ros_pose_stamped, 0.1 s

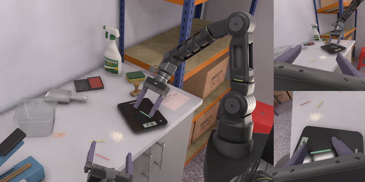R 440 -272 51, 42 55 -72, 80 -60 0, 78. L 524 126 172, 8 -99 -7, -93 -5 -37, 110. Camera 412 804 861, 5 -83 -55, -100 -8 4
right_pose: {position: {x: 0.4398, y: -0.2715, z: 0.0510}, orientation: {x: -0.831, y: -0.414, z: -0.333, w: 0.166}}
right_gripper: {position: 0.0782}
left_pose: {position: {x: 0.5243, y: 0.1264, z: 0.1721}, orientation: {x: 0.436, y: -0.587, z: 0.579, w: 0.361}}
left_gripper: {position: 0.1100}

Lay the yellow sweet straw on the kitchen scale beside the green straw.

right_pose: {position: {x: 0.4624, y: -0.2517, z: 0.0619}, orientation: {x: -0.820, y: -0.468, z: -0.287, w: 0.164}}
left_pose: {position: {x: 0.5245, y: 0.1264, z: 0.1720}, orientation: {x: 0.436, y: -0.587, z: 0.579, w: 0.360}}
